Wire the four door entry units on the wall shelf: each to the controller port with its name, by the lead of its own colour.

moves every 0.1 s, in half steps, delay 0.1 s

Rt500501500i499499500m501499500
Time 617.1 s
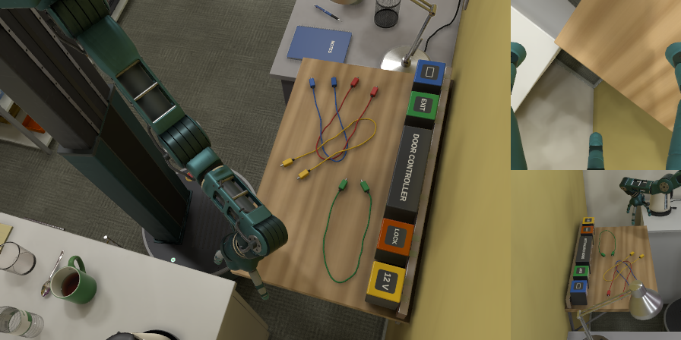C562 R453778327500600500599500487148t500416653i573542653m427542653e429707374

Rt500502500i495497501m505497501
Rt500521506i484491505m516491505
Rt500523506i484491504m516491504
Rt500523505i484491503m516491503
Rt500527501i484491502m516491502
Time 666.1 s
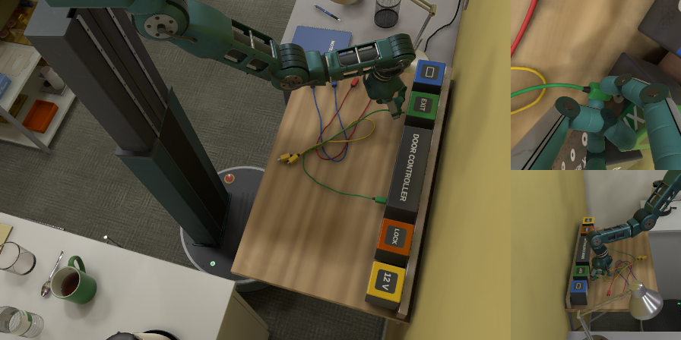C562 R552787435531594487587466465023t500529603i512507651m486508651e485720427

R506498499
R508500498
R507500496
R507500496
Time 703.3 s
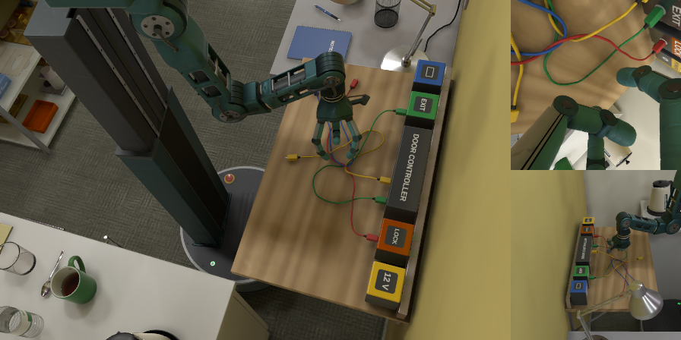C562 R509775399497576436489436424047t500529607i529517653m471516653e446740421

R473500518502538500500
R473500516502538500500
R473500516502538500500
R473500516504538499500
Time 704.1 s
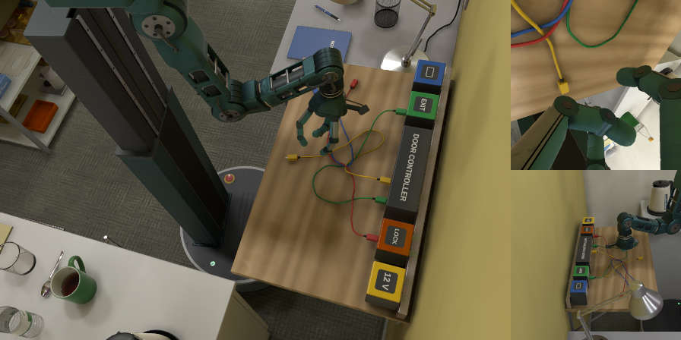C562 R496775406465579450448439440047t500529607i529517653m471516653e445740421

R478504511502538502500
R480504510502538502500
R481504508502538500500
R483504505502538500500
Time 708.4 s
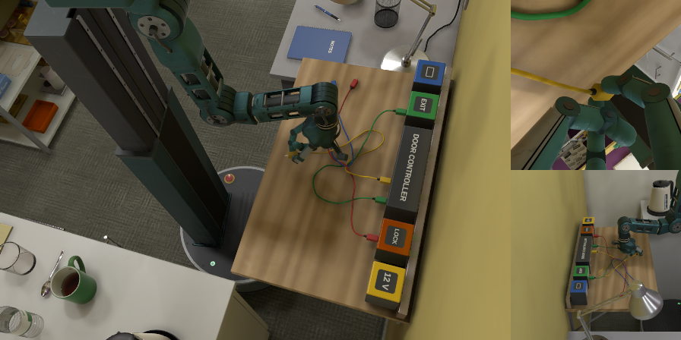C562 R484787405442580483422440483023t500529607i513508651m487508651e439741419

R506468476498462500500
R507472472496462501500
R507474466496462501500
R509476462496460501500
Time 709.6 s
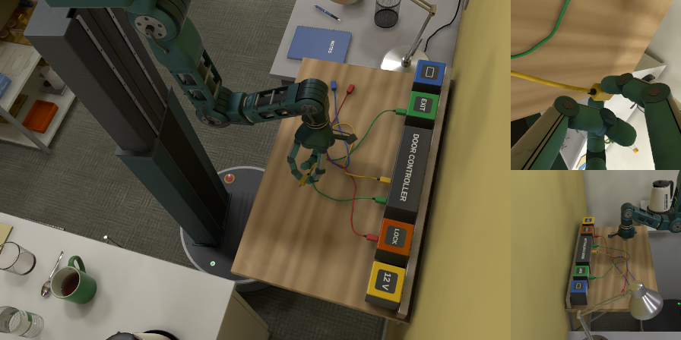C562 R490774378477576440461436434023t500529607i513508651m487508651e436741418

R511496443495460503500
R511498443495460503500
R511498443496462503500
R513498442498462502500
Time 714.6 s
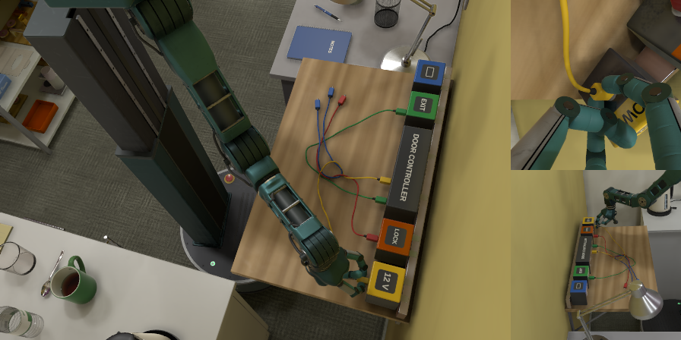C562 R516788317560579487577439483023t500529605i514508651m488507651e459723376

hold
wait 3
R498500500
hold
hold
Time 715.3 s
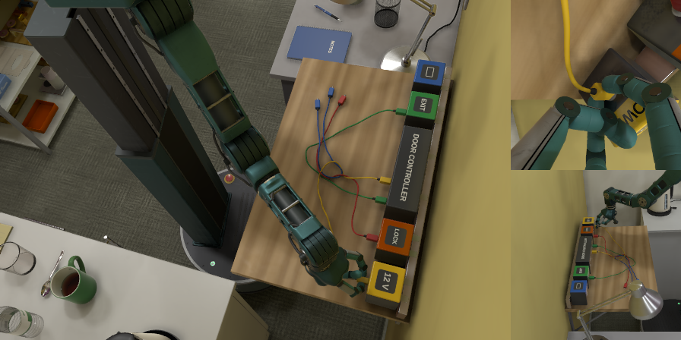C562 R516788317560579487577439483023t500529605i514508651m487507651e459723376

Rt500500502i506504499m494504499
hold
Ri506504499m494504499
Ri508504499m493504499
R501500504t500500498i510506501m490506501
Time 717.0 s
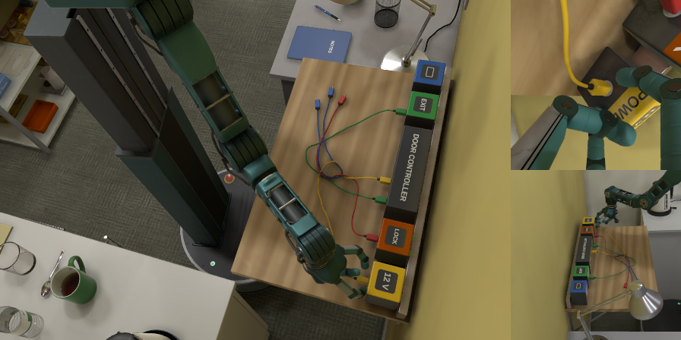C562 R515785318561579487577438484048t500529607i529517652m470518653e457725378

R478468564499474496500m502499500
R481474581497468496500
R486480595497464496500
R489486600497464496500
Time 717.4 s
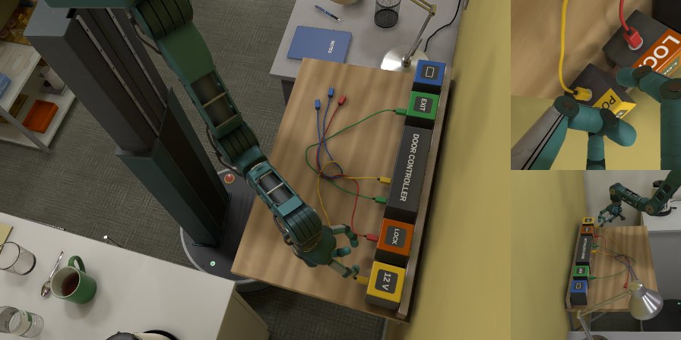C562 R510777334564577499577436502048t500529607i529517652m471517652e450733390

R494490601499468496500
R496494603499470496500
R496496603498470498500
R496496603498472498500
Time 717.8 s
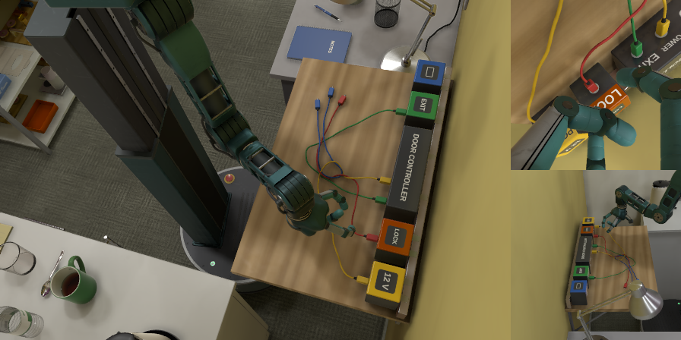C562 R509775356564576513573435521047t500529607i529517652m471517652e444738403

R498498602500474498500
R500500602500472498500
R500500602500472498500
R500502602498474500500
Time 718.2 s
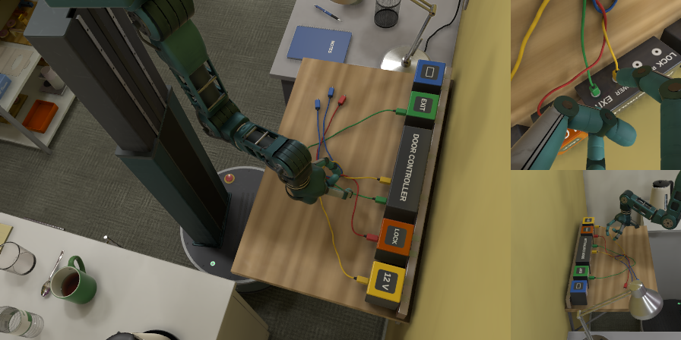C562 R508775379561576525567435536047t500529607i529517652m471517652e437741413

R500504604498474500500
R500504604500472500500
R500506602500472500500
R502508602500472502500
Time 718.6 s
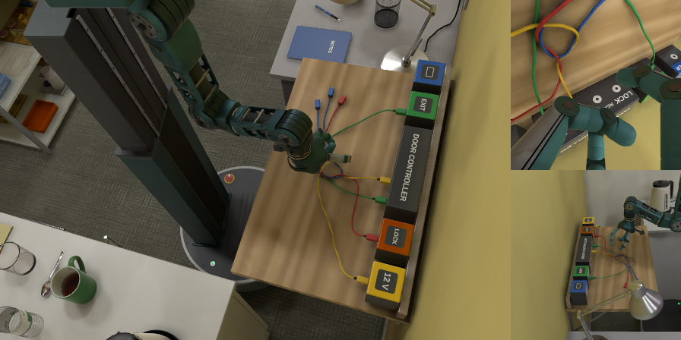C562 R508776401554576535558436550047t500529607i529517652m471517652e431741419

R504510601500472502500
R504512601500470502500
R504516601501470504500
R503518599501468504500
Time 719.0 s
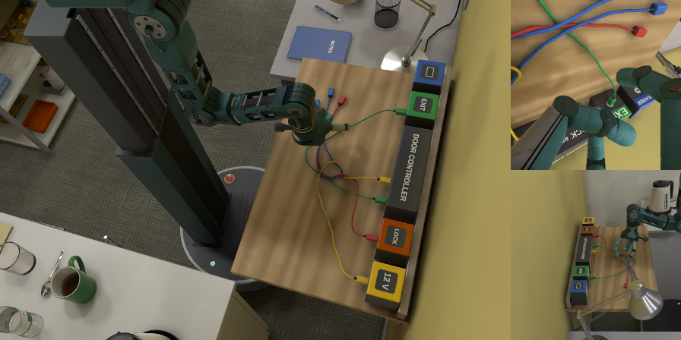C562 R508778424544578545548437562047t500529607i529517652m471517652e429741420

R505520597501466504500
R506524593501464504500
R507528584501464504500
R505528575503466504500
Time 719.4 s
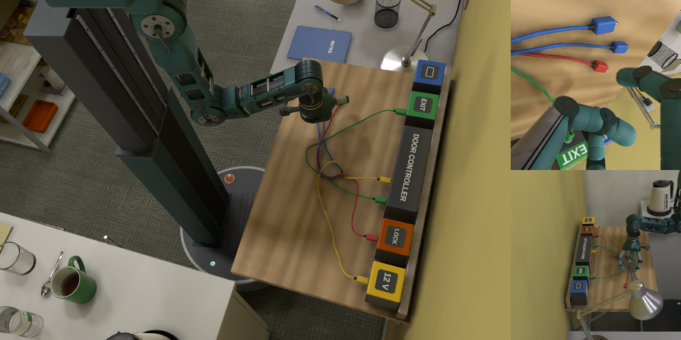C562 R509782442531579553535439571047t500529607i529517652m471517652e433741420

R503526556503474504500
R503520538503484504500
R502510518
R499504506
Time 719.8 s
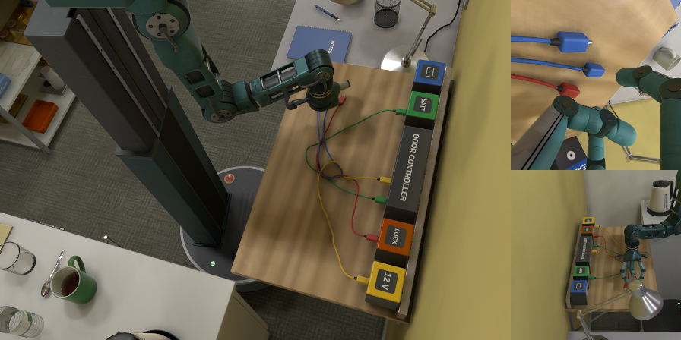C562 R509788456518579559522438576047t500529607i529517652m471517652e439741422

R500500500500500500500
hold
R500502500
R501518504
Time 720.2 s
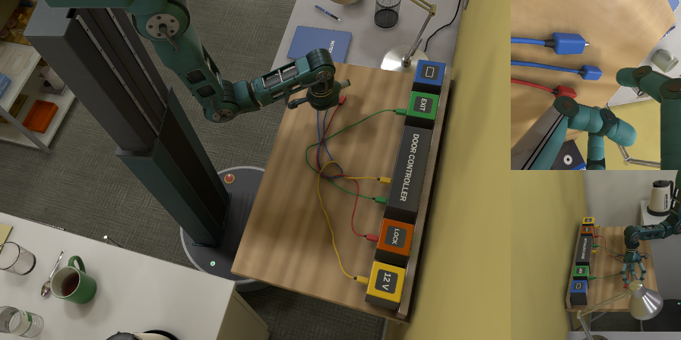C562 R509788456517579559522438576047t500529607i529517652m471517652e439741422

R502532508500498500500
R502540508
R501540504
R502524500
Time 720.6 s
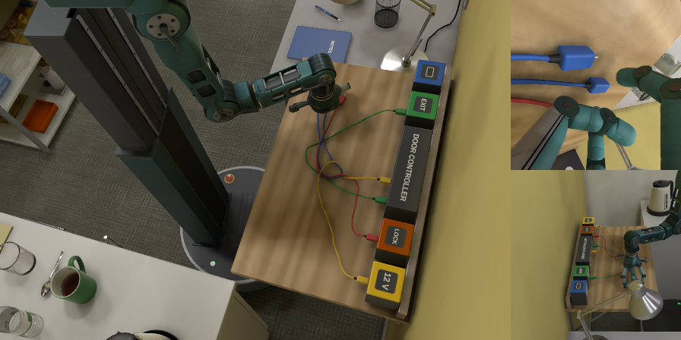C562 R509796457517579559521438576047t500529607i529517652m471517652e439741422

R502508498
hold
R498500500
Ri493496501m509495500
Rm507496501
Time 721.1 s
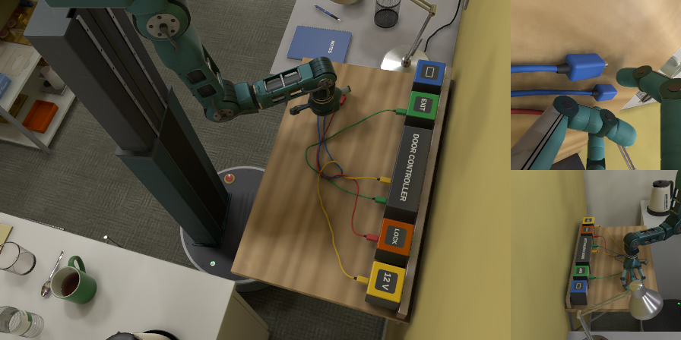C562 R509797457517579559521438576047t500529607i529517652m471517652e439741422

Ri491495499m510494499
Ri489494497m511494497
Ri489494497m511493496
Ri490494497m511494496
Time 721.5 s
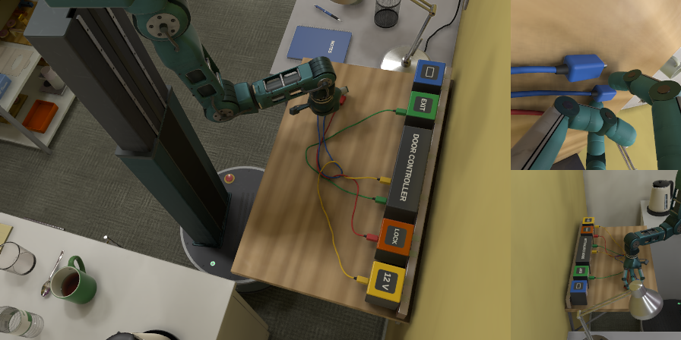C562 R509797457517579559521438576028t500529607i517510651m484509651e439741422

Ri490494497m510494497
Ri490494496m510494496
Ri490494496
Rm510494495
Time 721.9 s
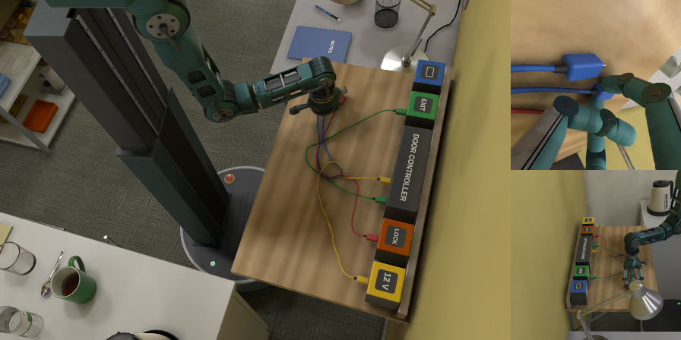C562 R509797457517579559521438576023t500529607i514508652m487507651e439741422

hold
hold
R500484500500500498500
R500466498499504496500
R501450494501516494500
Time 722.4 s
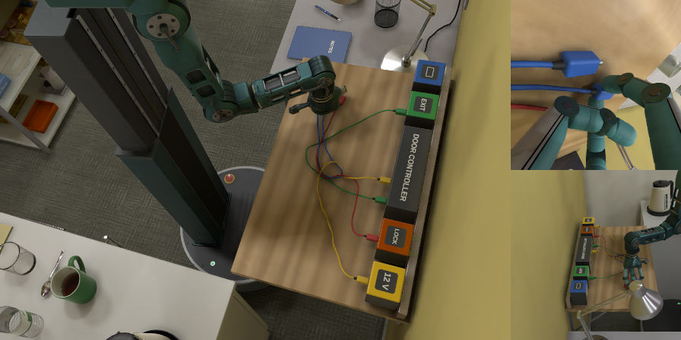C562 R509794457519579559521438576023t500529607i514508652m487507651e438741422

R501444485501528494500
R502444477501534496500
R504448471503536495500
R508454460503536495500
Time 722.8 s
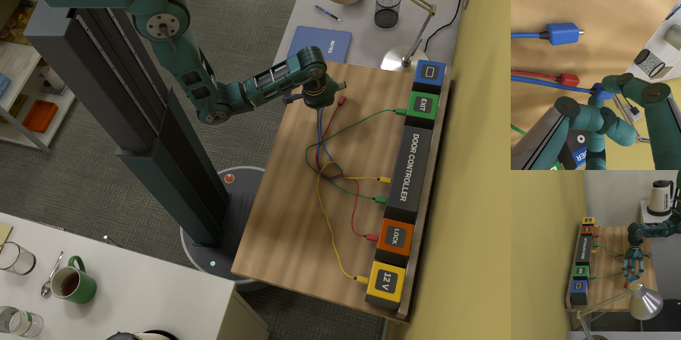C562 R510782452535577553536436568023t500529607i514508652m487507651e433741421

R513460451503536495500
R517468442503536495500
R518476435503536495500
R520482429503536495500
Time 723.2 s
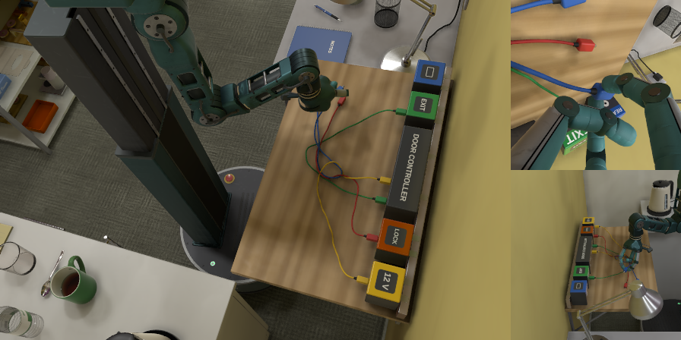C562 R514775440551574543550433555023t500529607i514508652m487507651e431741420

R522488426504536497500
R524494424504538499500
R526498426504538499500
R526500427504536499500
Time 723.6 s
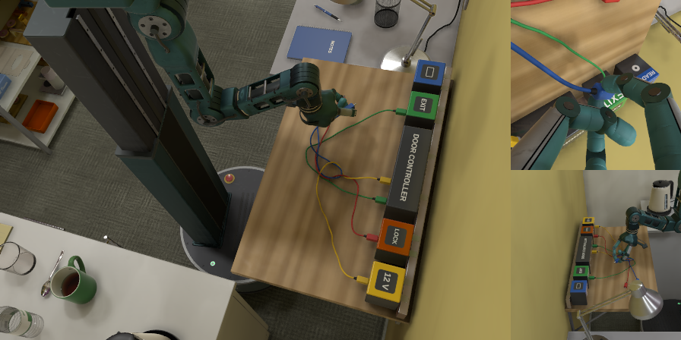C562 R519773423562572530562431537023t500529607i514508652m487507651e433741420

R528502427502536502500
R531506431503536504500
R532508436503538504500
R536510444503538504500
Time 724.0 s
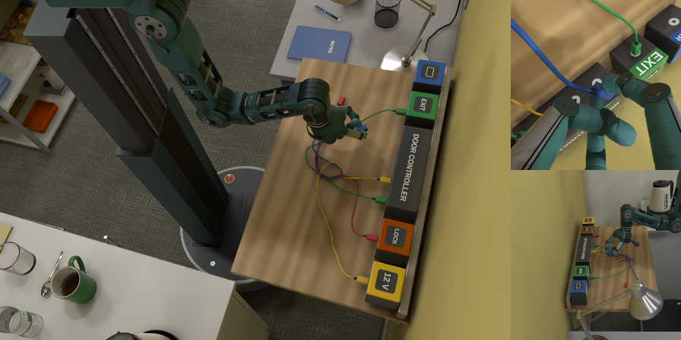C562 R525774410567573516570431520023t500529607i514508652m487507651e437741418

R539514449501536504500
R539522460501536506500
R537530468501536506500
R531536480501536506500
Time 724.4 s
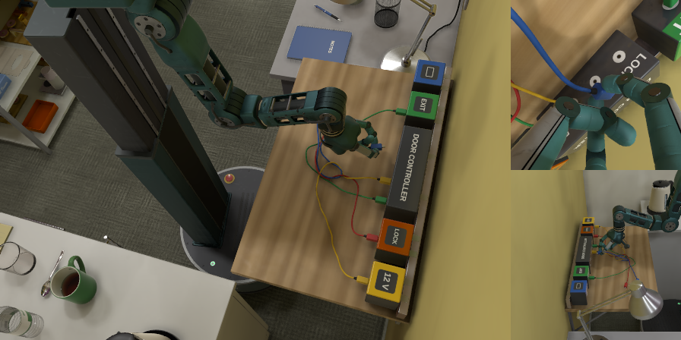C562 R534779398566575497575434496023t500529607i514508652m487507651e447739415

R522540489501534504500
R513542495501526506500
R508536498501518506500
R502522502
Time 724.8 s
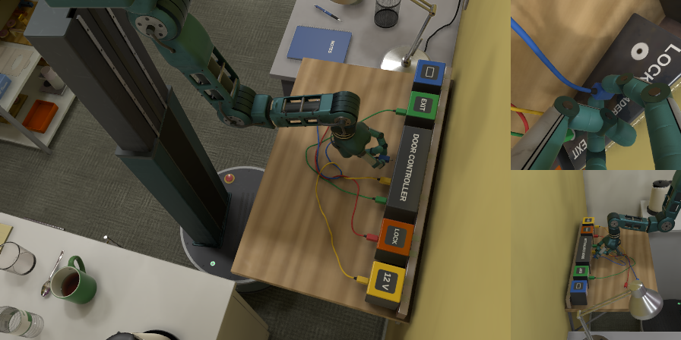C562 R538787396561578485576437480023t500529607i514508652m487507651e452738415

hold
hold
hold
hold
hold
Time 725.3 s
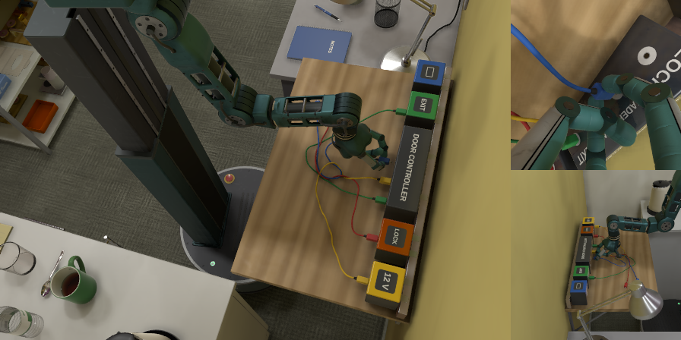C562 R538788396560578484575438480023t500529607i514508652m487507651e452738415

R502500498
hold
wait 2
R504498499501498504500
R505498497501496506500
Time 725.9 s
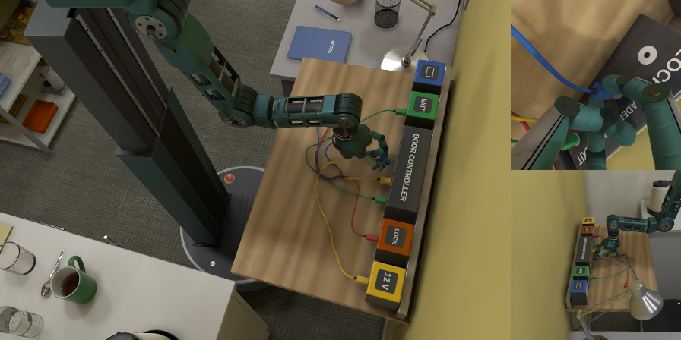C562 R538788396560578484576438480023t500529607i514508652m487507651e453738415

R509500496
R509502496
R511500496
R513498495
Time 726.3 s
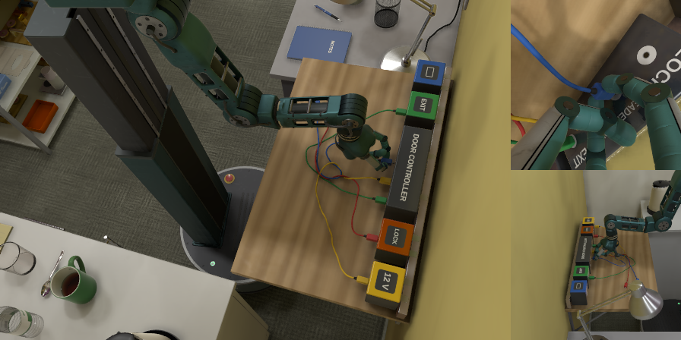C562 R539788395558580486578440481023t500529607i514508652m488507651e455737414

R517498495
R519500492
R521500492
R521500492
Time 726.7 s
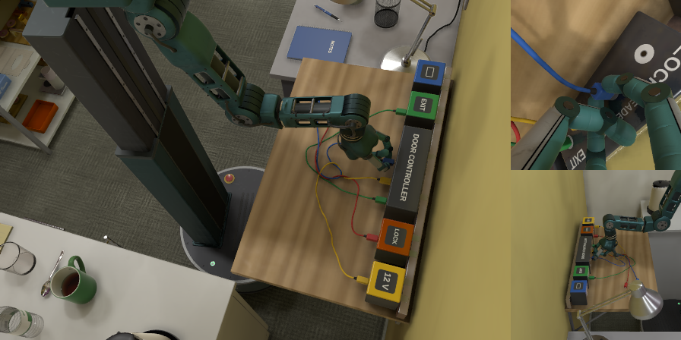C562 R541788395558580486578440481023t500529607i514508652m488507651e458736414

hold
Rt500500499
R515500495
hold
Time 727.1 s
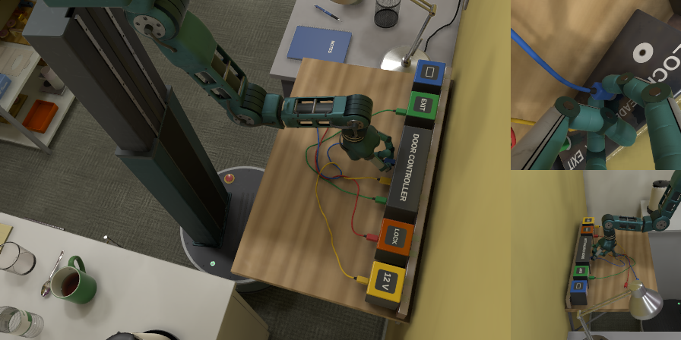C562 R542788395558580486578440481023t500529606i514508652m488507651e458736414

Rt500500501
R509500496
R504498497t500500498
R500500498
R498500500
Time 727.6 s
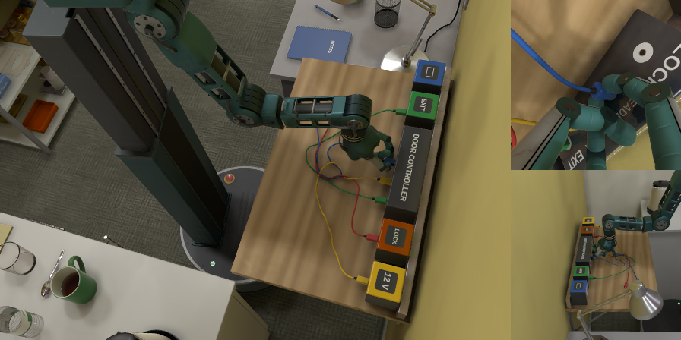C562 R541788395558580486578440481023t500529606i515508652m488507651e458736414

hold
hold
Rt500500502i507504500m493504500
Ri506504499m494504499
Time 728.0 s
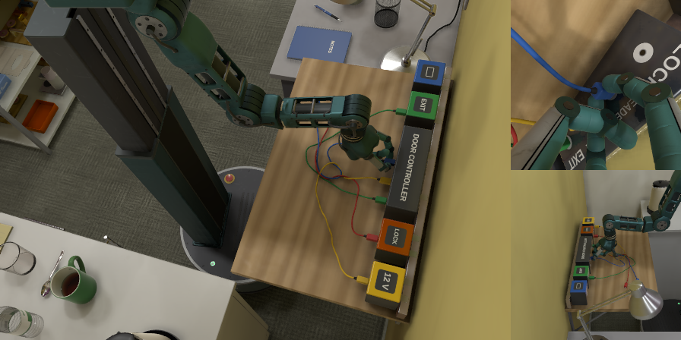C562 R541788395559580486577440481025t500529605i516509652m487507651e457736414

Rt500500502i506504499m494504499
Ri508504499m493504499
Ri509505501m490506501
Rm490506502
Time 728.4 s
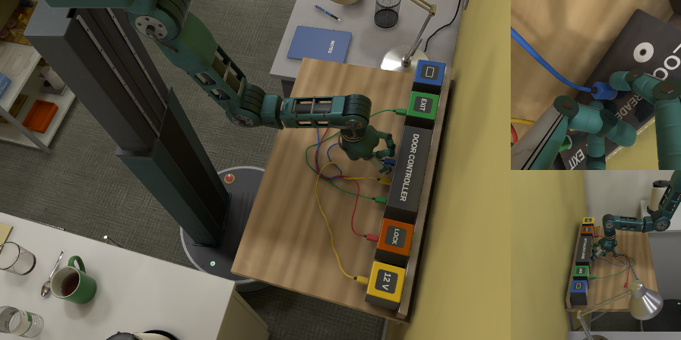C562 R541788395559580486577440481039t500530607i525514651m478513650e457736414

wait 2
Rm499500501
hold
Rm500500501
Rm500500501
R500498500
R495484503500496498500
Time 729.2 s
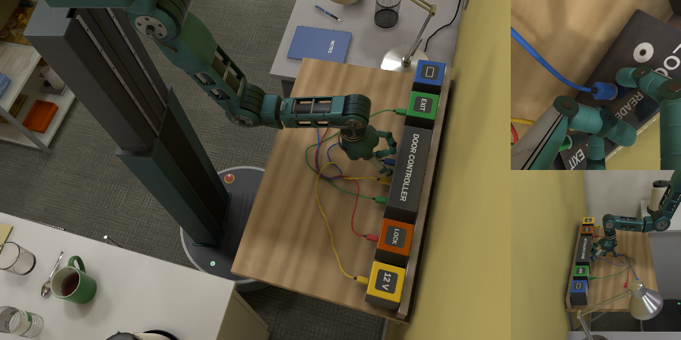C562 R541788395559580486577440481047t500530607i529517652m472516653e457736414

R487470505499490496500
R476462511501480496500
R466458523501472494500
R461462540498466492500m500500499
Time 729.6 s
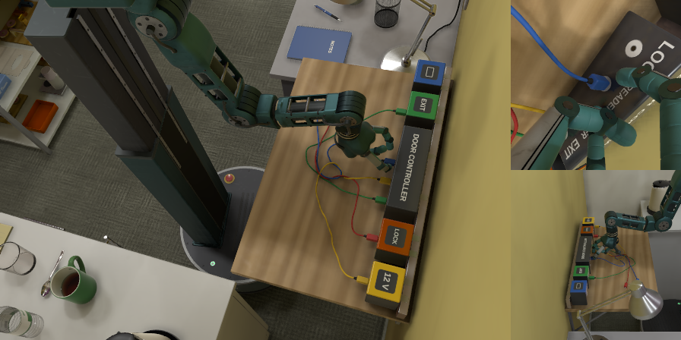C562 R538781397562578492577437489047t500529607i529517652m471516653e451738415

R458470555496464493500
R459480569496464493500
R461488579497466495500
R462494587497464496500
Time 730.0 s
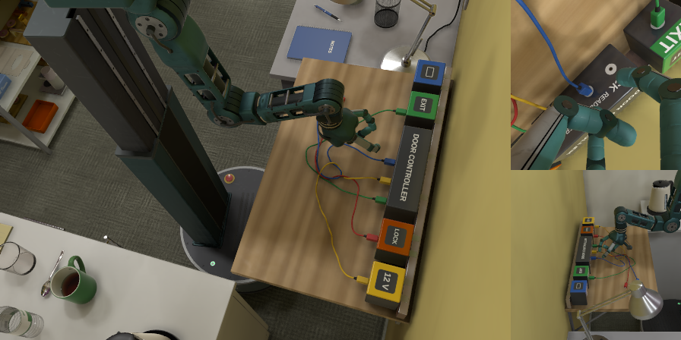C562 R529776410566574507574433510047t500529607i529517652m472516652e440740418

R463500589498464498500
R464508587496464501500
R467516582497464505500
R472524575499466506500
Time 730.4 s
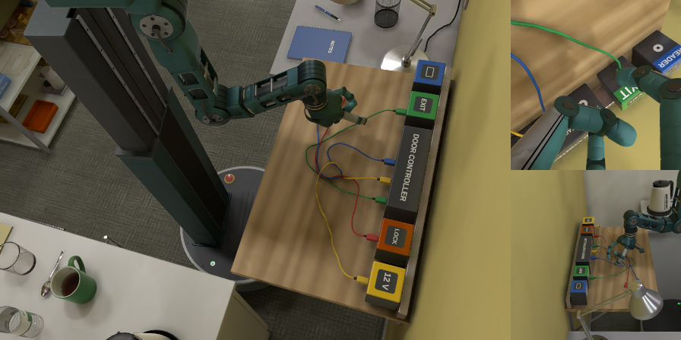C562 R521776429563575522568434531047t500530607i529517652m472516652e434741420

R475530568501466506500
R481534557501464506500
R485538546499464506500
R490536533499470506500
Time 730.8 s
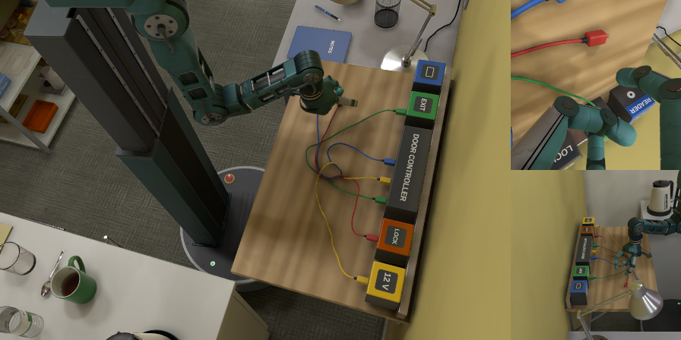C562 R515783443551578537561437548047t500529607i529517652m472516652e433741421

R494530522501478506500
R498518511
hold
R500500500500500500500
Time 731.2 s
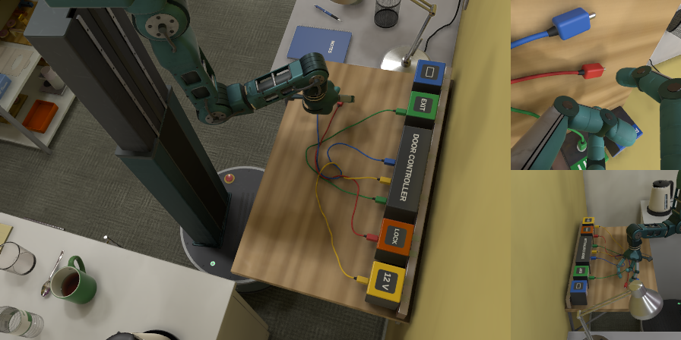C562 R514788448544579543556439556047t500530607i529517652m472516652e435741421

hold
R500502500
R503516504500498500500
R507532507
R507540505
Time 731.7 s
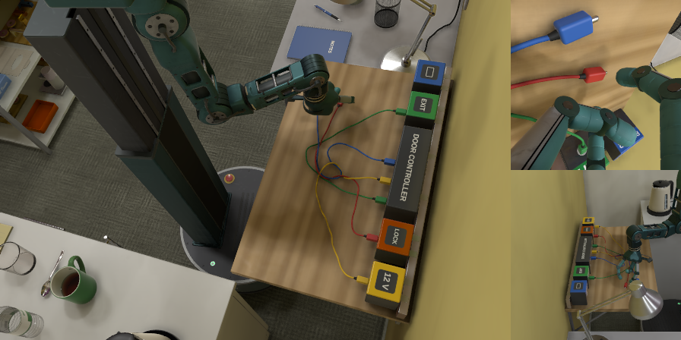C562 R515792449543579544555439556047t500530607i529517652m472516652e435741421

R502540502
R500524500
R498508500
hold
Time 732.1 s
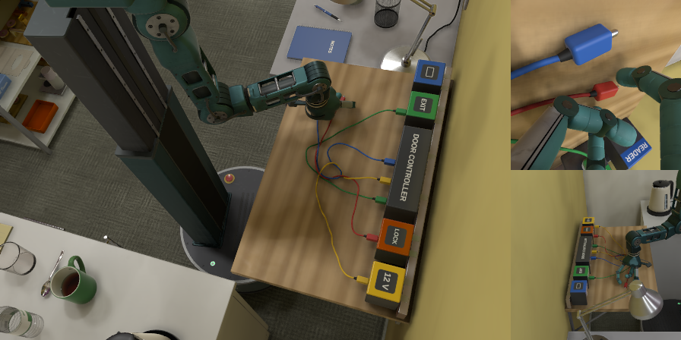C562 R515797449543579544555438556047t500529607i529517652m472516652e435741421

R500500500
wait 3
R502500500
hold
hold
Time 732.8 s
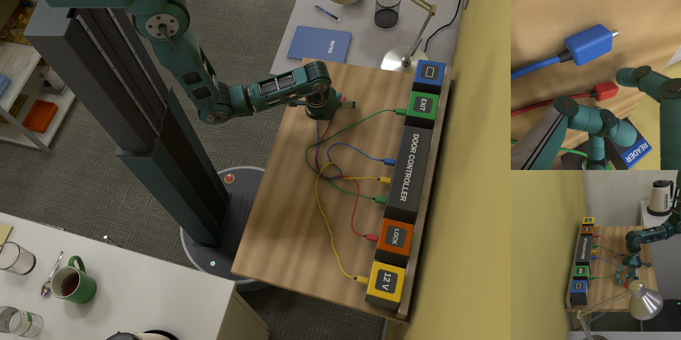C562 R515797449543579544555438556047t500529607i529517652m472516652e435741421

hold
Ri494496502m506496502
Ri491495500m509495500
Ri490494499m510494499
Ri488493497m512493497
Ri489493496m511494496
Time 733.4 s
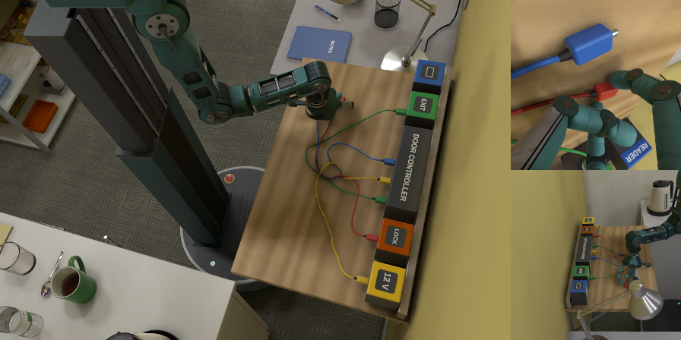C562 R515797449543579544555438556033t500530607i520511652m481511652e435741421

Ri489494496m511494496
Ri489493495m511494495
Ri488493494m511494495
R500500500m511494495
